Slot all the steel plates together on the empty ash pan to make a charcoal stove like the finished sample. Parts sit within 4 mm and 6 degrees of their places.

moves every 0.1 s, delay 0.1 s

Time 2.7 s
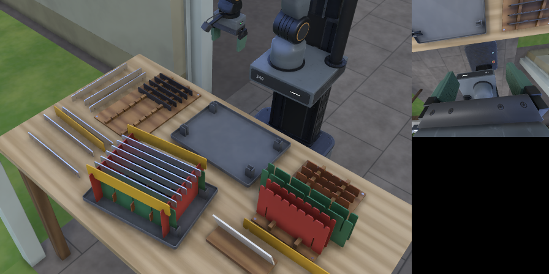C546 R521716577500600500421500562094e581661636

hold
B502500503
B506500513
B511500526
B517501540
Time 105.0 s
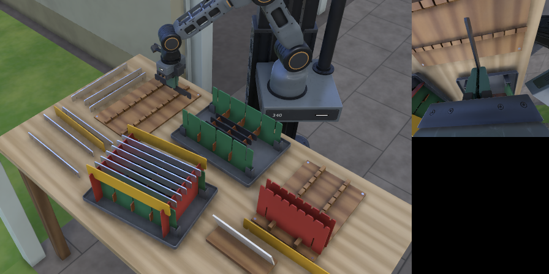C546 R473754569499600500565500576003e546670588

R543481476
R544485476
R544489476
R545493475
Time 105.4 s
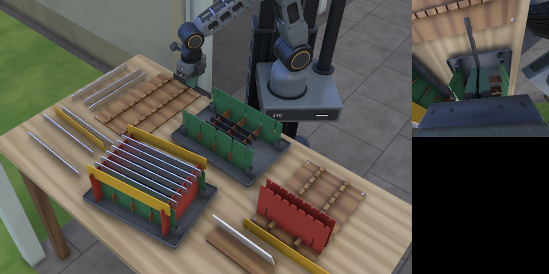C546 R492747559499600500565500576003e561664588

R546496474
R546500474
R546503475
R545506475
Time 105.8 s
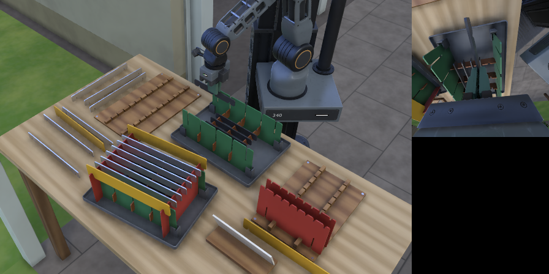C546 R511746548499600500565500576003e573662591

R543510476
R537516479
R529519484
R517519490
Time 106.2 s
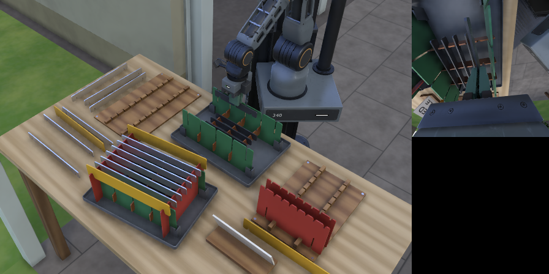C546 R528751539500600500565500576003e579661593

R507515496
R502508499
hold
hold
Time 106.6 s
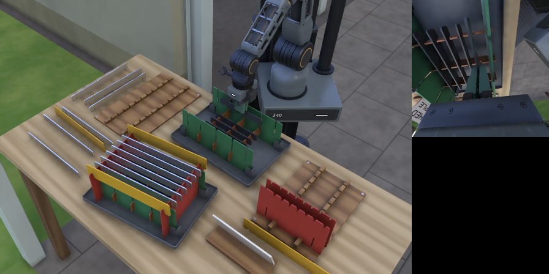C546 R531757537500600500565500576003e577661591

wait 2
R500503499
R501507499
R501508499
R501507499
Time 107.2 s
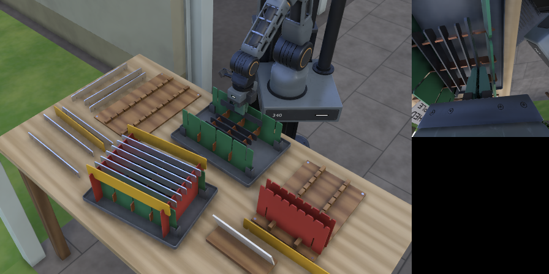C546 R532759537500600500565500576003e577661590

R501508499499500500500
R501508499
R501508500
R501509500
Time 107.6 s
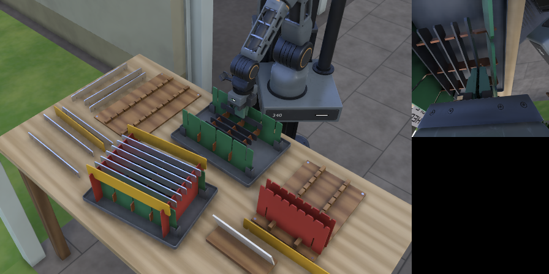C546 R532762536500600499565501576003e575662588

R501510500
R500510500
R500510500
R500510500500500500510
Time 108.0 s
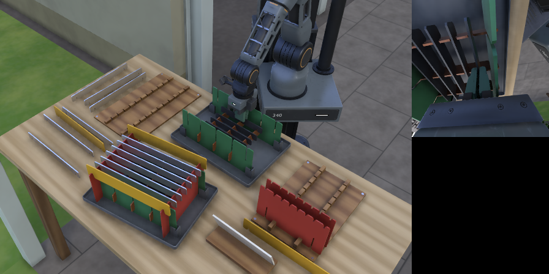C546 R532767536500600499565500576003e573662586

R499507499
R499503498
hold
hold
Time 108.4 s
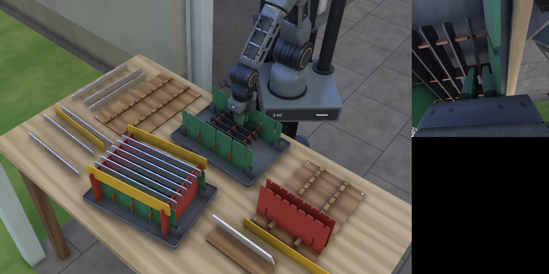C546 R532769536500600499565500576012e572663584

hold
hold
R499491499
R499480499
R500467500
